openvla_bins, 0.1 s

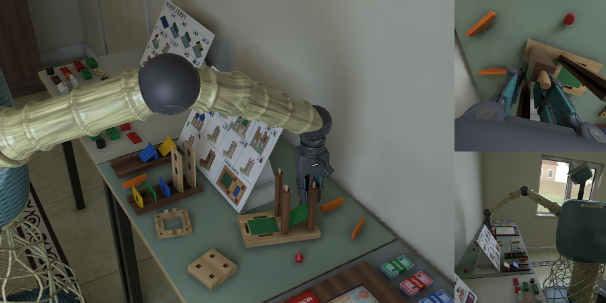R 223 113 1575, 2 81 59, -98 12 -13, 24. Base. Camera 1140, -2 -81 -58

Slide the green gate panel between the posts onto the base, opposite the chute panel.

128 114 118 128 128 128 55 128 128 128
